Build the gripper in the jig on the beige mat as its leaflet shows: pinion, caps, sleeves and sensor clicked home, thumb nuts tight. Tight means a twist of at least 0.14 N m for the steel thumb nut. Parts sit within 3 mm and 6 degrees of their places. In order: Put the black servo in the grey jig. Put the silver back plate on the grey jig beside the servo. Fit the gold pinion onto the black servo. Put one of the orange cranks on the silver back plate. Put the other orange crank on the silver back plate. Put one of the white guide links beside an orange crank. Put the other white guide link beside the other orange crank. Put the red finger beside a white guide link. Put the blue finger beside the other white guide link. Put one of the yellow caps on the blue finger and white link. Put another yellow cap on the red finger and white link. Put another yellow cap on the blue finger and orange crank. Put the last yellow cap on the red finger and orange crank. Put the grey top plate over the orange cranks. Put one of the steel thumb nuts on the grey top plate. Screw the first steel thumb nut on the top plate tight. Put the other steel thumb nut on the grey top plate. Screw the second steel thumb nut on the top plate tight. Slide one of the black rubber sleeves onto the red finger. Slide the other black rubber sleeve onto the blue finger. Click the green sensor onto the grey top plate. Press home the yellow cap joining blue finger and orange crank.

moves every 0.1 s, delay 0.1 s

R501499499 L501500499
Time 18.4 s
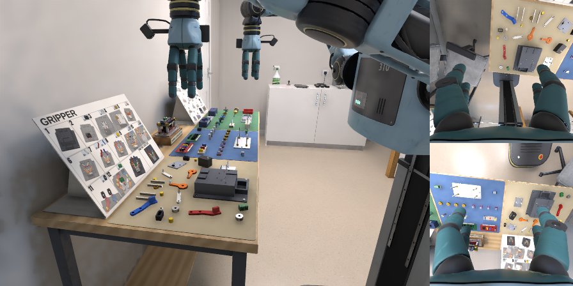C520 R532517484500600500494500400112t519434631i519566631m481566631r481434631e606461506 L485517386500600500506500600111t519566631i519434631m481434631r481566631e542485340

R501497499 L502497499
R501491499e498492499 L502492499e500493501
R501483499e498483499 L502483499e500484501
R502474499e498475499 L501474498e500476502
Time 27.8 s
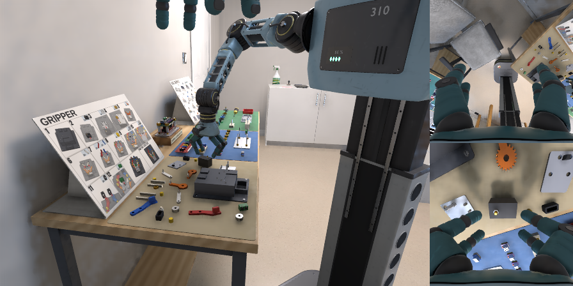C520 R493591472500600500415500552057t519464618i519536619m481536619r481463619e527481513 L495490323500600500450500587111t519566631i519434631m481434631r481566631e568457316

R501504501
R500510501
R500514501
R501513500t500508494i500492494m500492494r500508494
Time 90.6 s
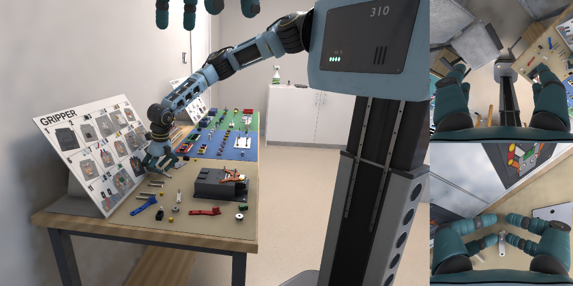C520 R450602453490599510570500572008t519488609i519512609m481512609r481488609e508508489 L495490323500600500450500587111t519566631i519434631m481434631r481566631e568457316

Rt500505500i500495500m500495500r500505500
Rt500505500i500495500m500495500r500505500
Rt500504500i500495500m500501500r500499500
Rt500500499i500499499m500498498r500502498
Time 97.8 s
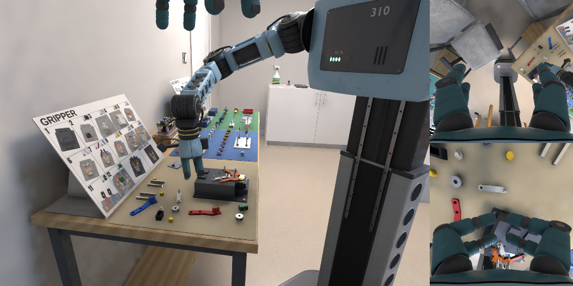C520 R482589415508600501482500598013t519485609i519514609m481514609r481485609e504508482 L495490323500600500450500587111t519566631i519434631m481434631r481566631e568457316

R494516500
R499510500
hold
hold
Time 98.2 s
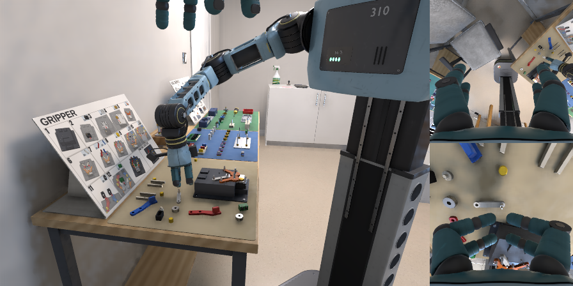C520 R478594415514599502489500599013t519485609i519514609m481514609r481485609e503511477 L495490323500600500450500587111t519566631i519434631m481434631r481566631e568457316

hold
hold
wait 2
R501502501
R501505501
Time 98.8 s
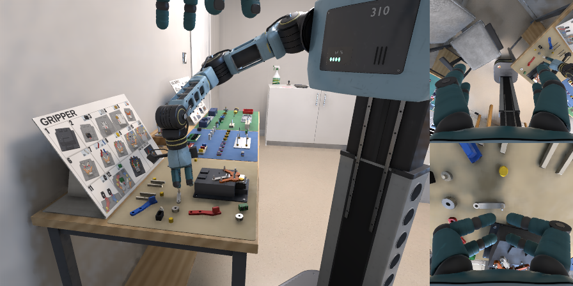C520 R478595415513599501489500599013t519485609i519514609m481514609r481485609e503512477 L495490323500600500450500587111t519566631i519434631m481434631r481566631e568457316

R501510501
R501512500
R501512500
R501510500t500505500i500495500m500495500r500505500
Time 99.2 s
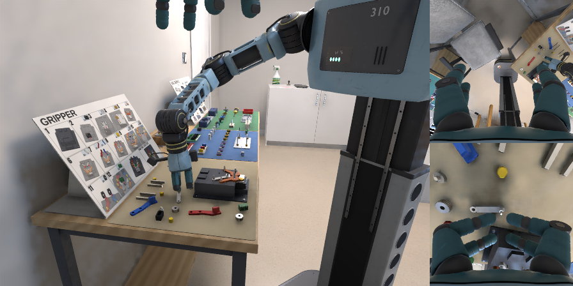C520 R477598415514599502489500599013t519485609i519514609m481514609r481485609e504513476 L495490323500600500450500587111t519566631i519434631m481434631r481566631e568457316

R502506500
R502503500t500505500i500495500m500495500r500505500
Rt500505500i500495500m500495500r500505500
R501500500t500505500i500495500m500495500r500505500
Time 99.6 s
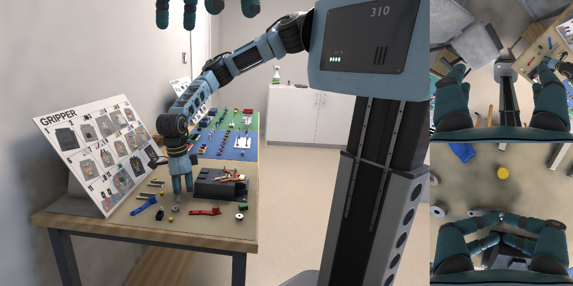C520 R478601415514599502489500599003t519490609i519510609m481510609r481490609e504514476 L495490323500600500450500587111t519566631i519434631m481434631r481566631e568457316

Rt500500499i500500501m500495500r500505500
Rt500501498i500498498m500499499r500501499
Rt500502498i500496497m500498498r500502498
Ri500496497
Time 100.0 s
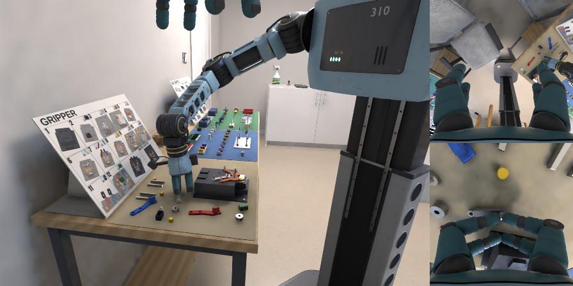C520 R478601415513599502489500599001t519491609i519509609m481507609r481493609e504514475 L495490323500600500450500587111t519566631i519434631m481434631r481566631e568457316

hold
hold
R501496500
R501494500
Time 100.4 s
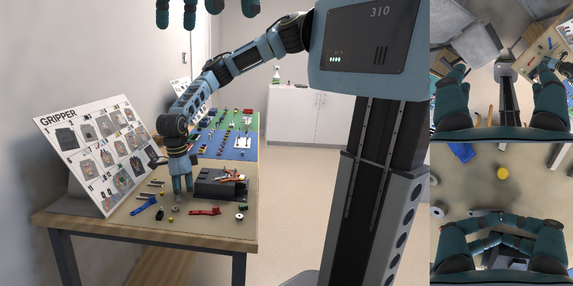C520 R478601415513599502489500599000t519492609i519508609m481506609r481493608e504514476 L495490323500600500450500587111t519566631i519434631m481434631r481566631e568457316

R501491500
R502491500
R502493500
hold
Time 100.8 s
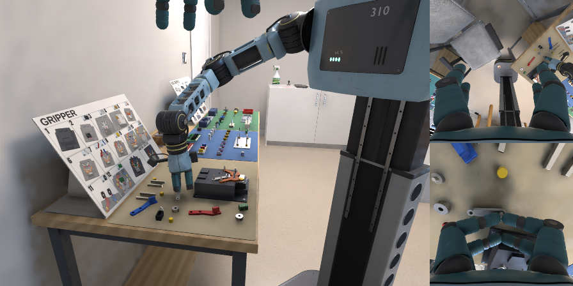C520 R478598415513599501489500599000t519492609i519508609m481506609r481493608e504513476 L495490323500600500450500587111t519566631i519434631m481434631r481566631e568457316

hold
hold
R501494500
R501488500
R501477500
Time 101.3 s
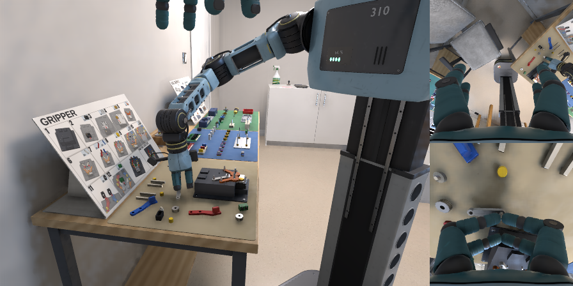C520 R478597415513599501489500599000t519492609i519508609m481506609r481493608e504512477 L495490323500600500450500587111t519566631i519434631m481434631r481566631e568457316

R504468502500498500500
R513463509500491500500
R525465518500483500500
R539475529500472499500
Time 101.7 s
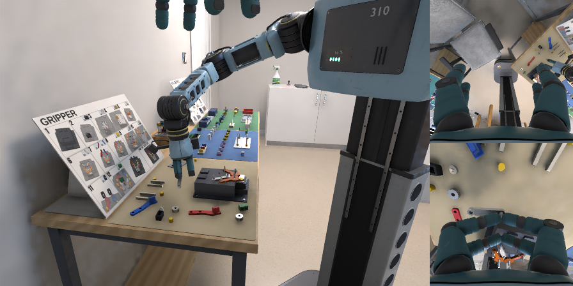C520 R481586418512599502480500598000t519492609i519508609m481506609r481493608e504507483 L495490323500600500450500587111t519566631i519434631m481434631r481566631e568457316

R549487537501465499500
R552496539501463499500
R550499537501466499500
R543502532501471499500
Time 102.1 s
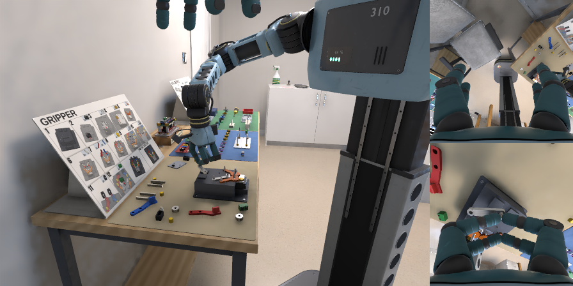C520 R497582430510599507444500583000t519492609i519508609m481506609r481493608e510501496 L495490323500600500450500587111t519566631i519434631m481434631r481566631e568457316

R535503525501477499500
R523507516501485499500
R513509508
R506508503500497499500
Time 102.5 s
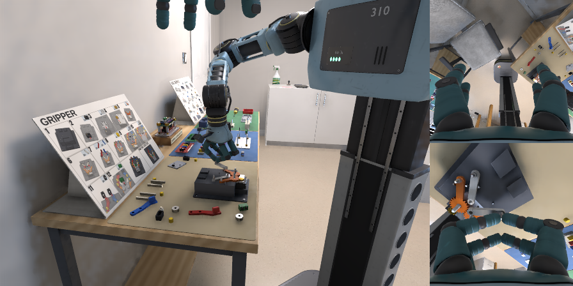C520 R506584437509599510428500569000t519492609i519508609m481506609r481493608e513499501 L495490323500600500450500587111t519566631i519434631m481434631r481566631e568457316

hold
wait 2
R501499500
hold
hold
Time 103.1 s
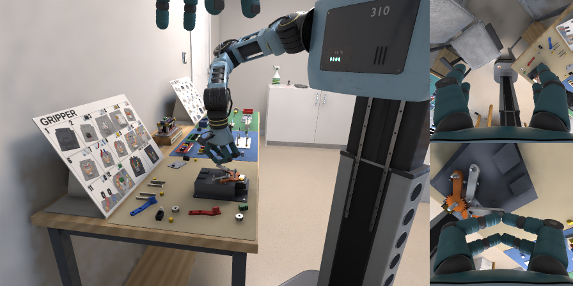C520 R506585437510599510427500568000t519492609i519508609m481506609r481493608e513500501 L495490323500600500450500587111t519566631i519434631m481434631r481566631e568457316

R500499500502498501500
R500499500503497502500
R500499500503495503500
R500500500503495503500
R500501500
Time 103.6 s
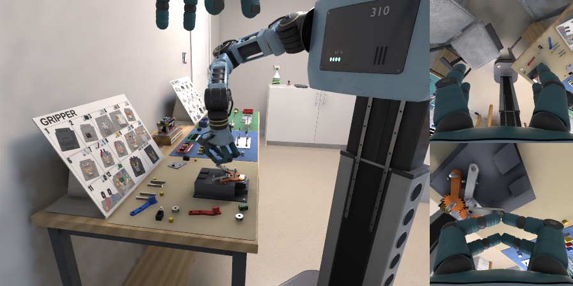C520 R505585437506599513424496565000t519492609i519508609m481506609r481493608e513500500 L495490323500600500450500587111t519566631i519434631m481434631r481566631e568457316

R501503500
R501504500
R501505500
R501504500
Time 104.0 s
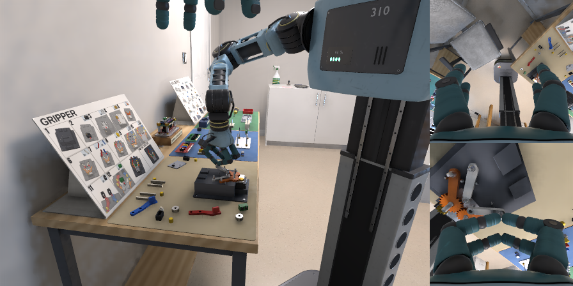C520 R505587437506599514423495564000t519492609i519508609m481506609r481493608e512501499 L495490323500600500450500587111t519566631i519434631m481434631r481566631e568457316

R502504500
R502504500
R502505500
R501505500
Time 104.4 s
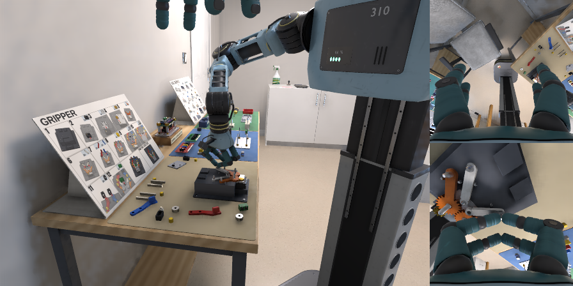C520 R505588437506599514423495564000t519492609i519508609m481506609r481493608e512502499 L495490323500600500450500587111t519566631i519434631m481434631r481566631e568457316

R501504500
R501503500
R501503500
Rm500499499r500501499
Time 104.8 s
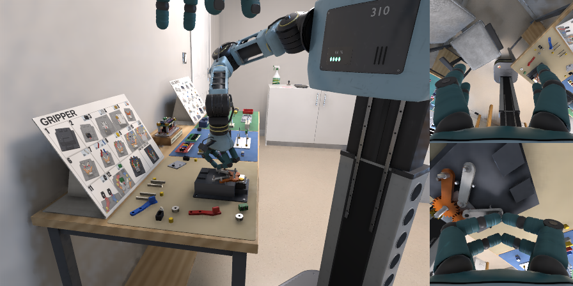C520 R505590438506599514423495564000t519492609i519508609m481506609r481493608e512502498 L495490323500600500450500587111t519566631i519434631m481434631r481566631e568457316

Rt500501500
Ri500496497
Rm500498498
hold
Rr500502499
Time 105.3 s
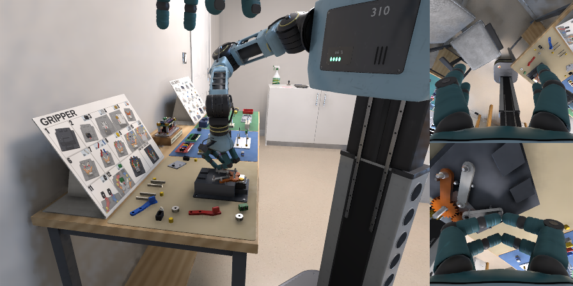C520 R505590438506599514423495564000t519492609i519509609m481506608r481493608e512502498 L495490323500600500450500587111t519566631i519434631m481434631r481566631e568457316

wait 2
R501498499
R501495499
R501491499
R501489500
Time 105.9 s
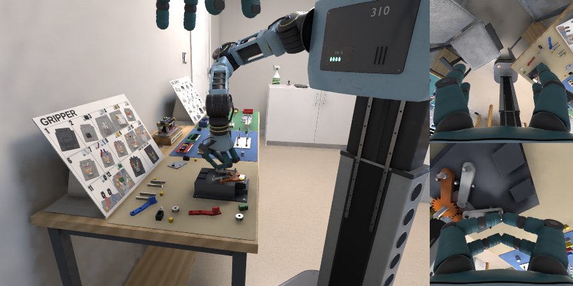C520 R505590438505599514423495564000t519492609i519509609m481506608r481493608e512502498 L495490323500600500450500587111t519566631i519434631m481434631r481566631e568458316

R501489500
R501490500
R501493500
hold
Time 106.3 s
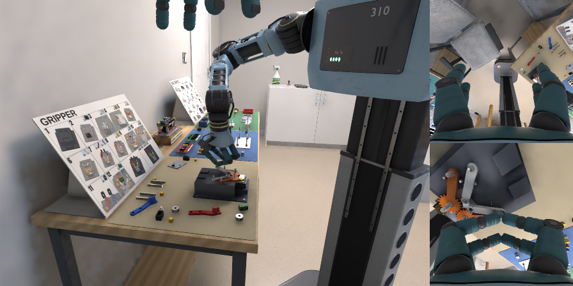C520 R505586438505599514423495564000t519492609i519508609m481506608r481493608e513501499 L495490323500600500450500587111t519566631i519434631m481434631r481566631e568457316

hold
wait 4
R501499500500498499500
R501499500500496498500
R501499500500495497500
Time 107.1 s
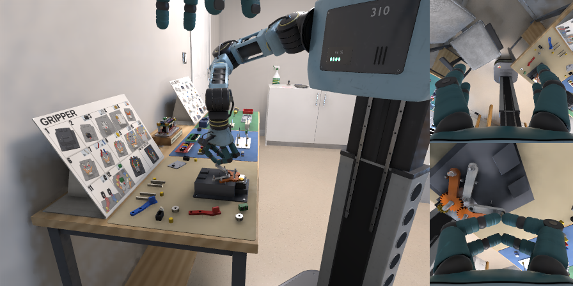C520 R505585438506599514423495563000t519492610i519508609m481506608r481493608e513501499 L495490323500600500450500587111t519566631i519434631m481434631r481566631e568457316

R501499499499495497500e497497497
R501499499499495497500
R501499500499495497500
R502501500
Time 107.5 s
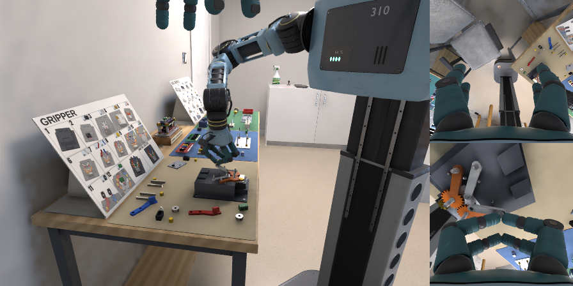C520 R505585437509599514419499558000t519492610i519508609m481506608r481493608e512500499 L495490323500600500450500587111t519566631i519434631m481434631r481566631e568457316

R502502500
R501504500
R501504500
R501505500
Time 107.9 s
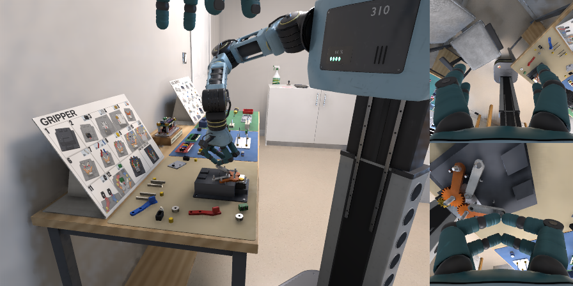C520 R505586438510599514417501556000t519492610i519508609m481506608r481493608e512500499 L495490323500600500450500587111t519566631i519434631m481434631r481566631e568457316

R502505500
R502505500t500503499
R502504499
R501504500
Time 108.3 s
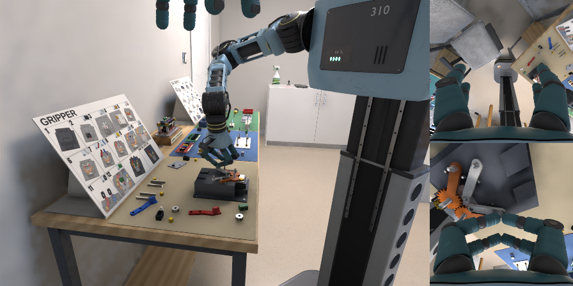C520 R505588438510599514417501556000t519492610i519508609m481506608r481493608e512501498 L495490323500600500450500587111t519566631i519434631m481434631r481566631e568457316

R500503500
R500503500
R501502500
R501502500
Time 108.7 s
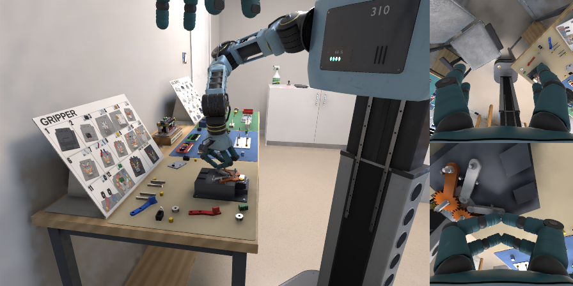C520 R505589438510599514417501556000t519492610i519508609m481506608r481493608e512501498 L495490323500600500450500587111t519566631i519434631m481434631r481566631e568457316

hold
hold
hold
hold
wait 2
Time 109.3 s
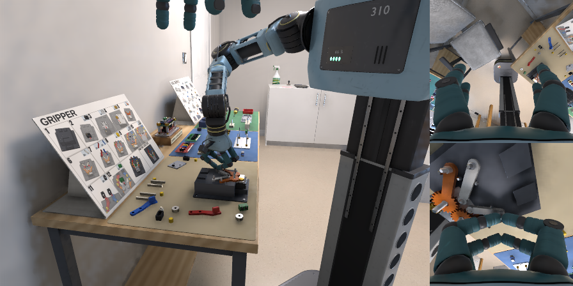C520 R505590438510599514417501556000t519492610i519508609m481506608r481493608e512502498 L495490323500600500450500587111t519566631i519434631m481434631r481566631e568457316

R502499500t500501498i500498499m500499499r500501499
R502498500t500501500i500501500m500499500r500499500
Rt500498500i500502500m500502500r500498500
Rt500495500i500504500m500505500r500496500
Rt500492499i500506499m500507500r500494500
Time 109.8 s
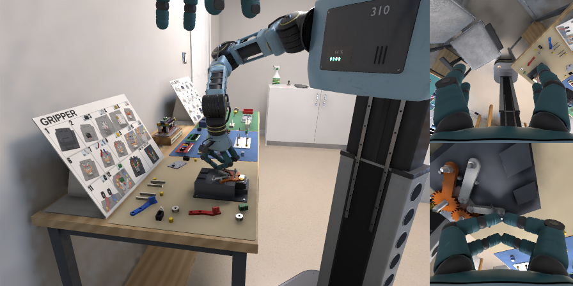C520 R505590438510599514417501556002t519492610i519510609m481507608r481492609e512501498 L495490323500600500450500587111t519566631i519434631m481434631r481566631e568457316

Rt500494500i500505500
Rt500497500i500503500m500504501
R501498499
R501494499t500501499r500499500
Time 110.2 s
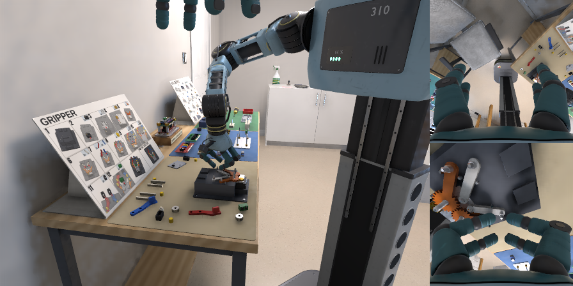C520 R505590438510599514417500556014t519485609i519515609m481513608r481487609e512501498 L495490323500600500450500587111t519566631i519434631m481434631r481566631e568457316

R501489498500501500500t500495499i500505500m500507500r500493500
R501484493500507500500t500495500
R500481485500515500500i500505500
R500485472499528502500
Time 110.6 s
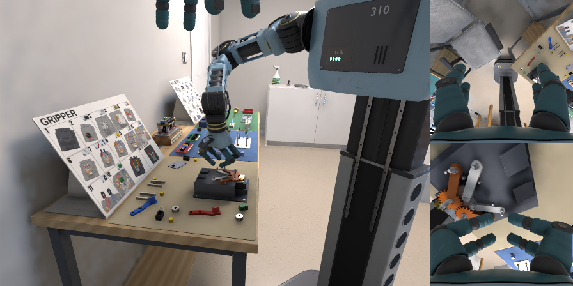C520 R505586437510599513420501560022t519481609i519519609m481519609r481481609e511500498 L495490323500600500450500587111t519566631i519434631m481434631r481566631e568457316

R499491460498539503500
R499496453497550504500
R499498452497556504500
R500499456498560505500
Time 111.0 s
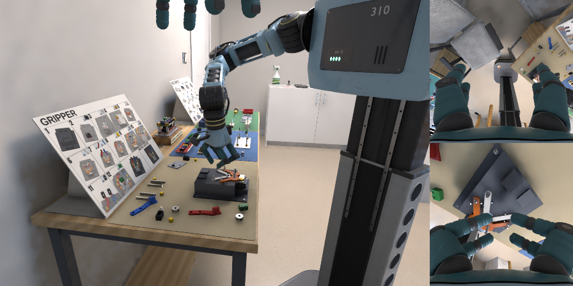C520 R504583423512599506455500589024t519480609i519520609m481520609r481480609e508505491 L495490323500600500450500587111t519566631i519434631m481434631r481566631e568457316

R500500460499562505500
R501499462500564506500e493515476
R500499462501564505500
R500499457502563505500
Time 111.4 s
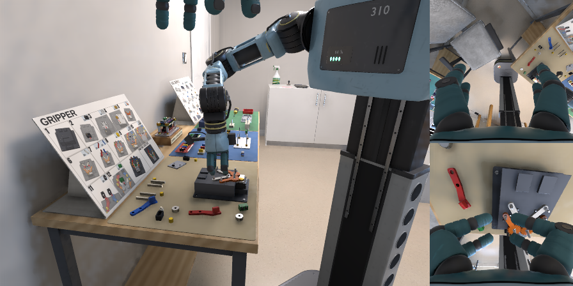C520 R504583411508600499517500599025t519480609i519520609m481521609r481479609e506509485 L495490323500600500450500587111t519566631i519434631m481434631r481566631e568457316

R499501452502560505500
R500505448502555504500
R500510451502549503500
R501521464502535502500
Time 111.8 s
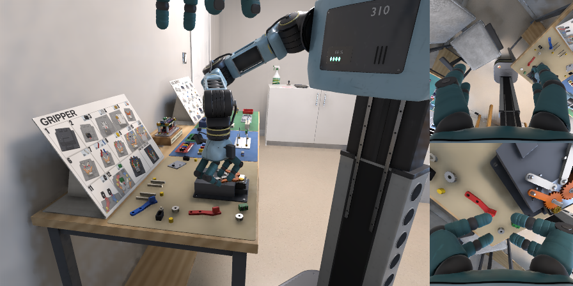C520 R503584393502600499582499557025t519480609i519521609m481521609r481480609e504519468 L495490323500600500450500587111t519566631i519434631m481434631r481566631e568457316

R500530479501521502500
R501531492
R501524499
R501513501
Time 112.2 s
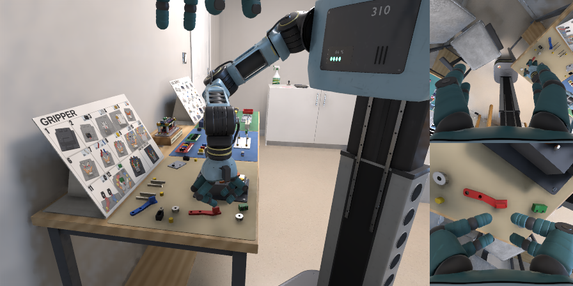C520 R503592386500600501594499535025t519480609i519521609m481521609r481480609e506523461 L495490323500600500450500587111t519566631i519434631m481434631r481566631e568457316

hold
hold
hold
hold
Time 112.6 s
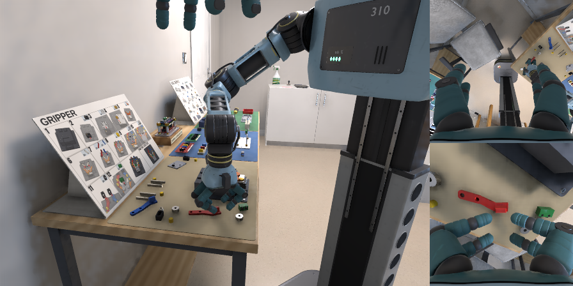C520 R503596386500600500594500535025t519480609i519521609m481521609r481480609e507524461 L495490323500600500450500587111t519566631i519434631m481434631r481566631e568457316

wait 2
R500503500
R500506500
R500510500
R500512501
R501512501
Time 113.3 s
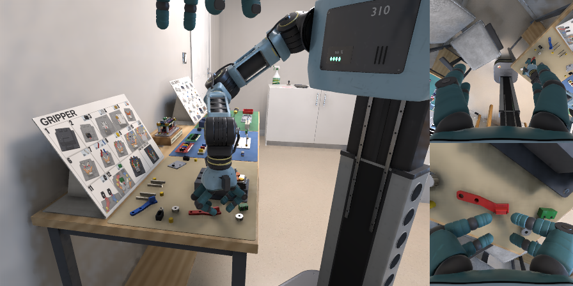C520 R502598386500600500594500535025t519480609i519521609m481521609r481480609e507525460 L495490323500600500450500587111t519566631i519434631m481434631r481566631e568457316

R501510501t500505500i500494500m500494500r500506500
R501506501i500490500m500490500r500510500
R501503500t500505500i500495500m500495500r500507500
R501501500t500505500i500498500m500495500r500505500
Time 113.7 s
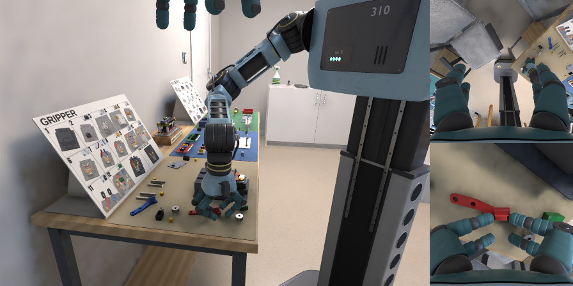C520 R502601386500600500594500535015t519484609i519515609m481515609r481485609e508526460 L495490323500600500450500587111t519566631i519434631m481434631r481566631e568457316

Rt500501499i500498498m500499499r500501499
Rt500503497i500494496m500495497r500503497
Rt500505496i500490494m500493495r500506495
Rt500506496i500489494m500493495r500507495
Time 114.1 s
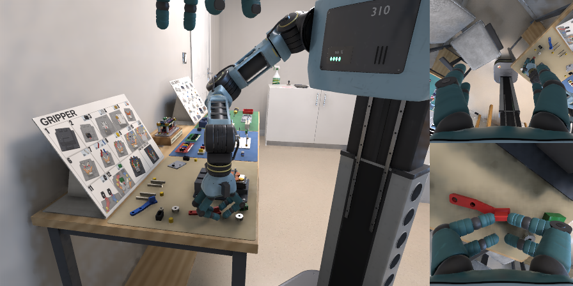C520 R502602386500600500594500535013t519485609i519514608m481510607r481490606e508526460 L495490323500600500450500587111t519566631i519434631m481434631r481566631e568457316

Rt500507496m500494496
Rm500497498
Rm500498499r500502499
hold
R501497500
R501493500
